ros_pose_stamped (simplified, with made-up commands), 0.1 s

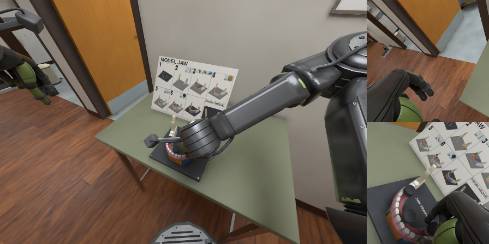R 366 -25 959, 0 0 -100, 100 0 0, 14, tips 14 27 124, 15 67 125, 7 44 66, -10 41 58, -22 41 52. L 434 371 1155, 1 1 -100, -86 -50 -2, 40, tips 15 -19 125, 24 -74 126, 6 -74 125, -10 -40 66, -22 -39 59. Base. Head -3 44. Camera 104 -1 1353, 72 -3 -70, -5 -100 0
right_pose: {position: {x: 0.3663, y: -0.0254, z: 0.9587}, orientation: {x: 0.706, y: 0.709, z: 0.001, w: 0.002}}
right_gripper: {position: 0.0136}
right_thumb: {thumb_x: 0.0145, thumb_y: 0.0269, thumb_z: 0.1238}
right_index: {index_x: 0.0151, index_y: 0.0673, index_z: 0.1253}
right_middle: {middle_x: 0.0068, middle_y: 0.0438, middle_z: 0.0658}
right_ring: {ring_x: -0.0098, ring_y: 0.0407, ring_z: 0.0578}
right_little: {little_x: -0.0220, little_y: 0.0410, little_z: 0.0523}
left_pose: {position: {x: 0.4341, y: 0.3714, z: 1.1555}, orientation: {x: -0.867, y: 0.499, z: -0.004, w: 0.007}}
left_gripper: {position: 0.0399}
left_thumb: {thumb_x: 0.0151, thumb_y: -0.0194, thumb_z: 0.1246}
left_index: {index_x: 0.0241, index_y: -0.0742, index_z: 0.1256}
left_middle: {middle_x: 0.0064, middle_y: -0.0743, middle_z: 0.1250}
left_ring: {ring_x: -0.0099, ring_y: -0.0401, ring_z: 0.0660}
left_little: {little_x: -0.0216, little_y: -0.0395, little_z: 0.0593}
base: {forward: 0.0000, left: 0.0000, turn_left: 0.000}
head: {pan: -0.046, tilt: 0.771}

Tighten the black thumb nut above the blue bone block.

right_pose: {position: {x: 0.3654, y: -0.0427, z: 0.9589}, orientation: {x: 0.706, y: 0.708, z: 0.002, w: 0.002}}
right_gripper: {position: 0.0154}
right_thumb: {thumb_x: 0.0145, thumb_y: 0.0253, thumb_z: 0.1238}
right_index: {index_x: 0.0151, index_y: 0.0682, index_z: 0.1252}
right_middle: {middle_x: 0.0068, middle_y: 0.0438, middle_z: 0.0718}
right_ring: {ring_x: -0.0099, ring_y: 0.0403, ring_z: 0.0634}
right_little: {little_x: -0.0210, little_y: 0.0390, little_z: 0.0573}
left_pose: {position: {x: 0.4336, y: 0.3714, z: 1.1557}, orientation: {x: -0.867, y: 0.499, z: -0.004, w: 0.008}}
left_thumb: {thumb_x: 0.0153, thumb_y: -0.0192, thumb_z: 0.1246}
left_index: {index_x: 0.0240, index_y: -0.0746, index_z: 0.1255}
left_middle: {middle_x: 0.0063, middle_y: -0.0750, middle_z: 0.1258}
left_ring: {ring_x: -0.0099, ring_y: -0.0405, ring_z: 0.0658}
left_little: {little_x: -0.0216, little_y: -0.0396, little_z: 0.0591}
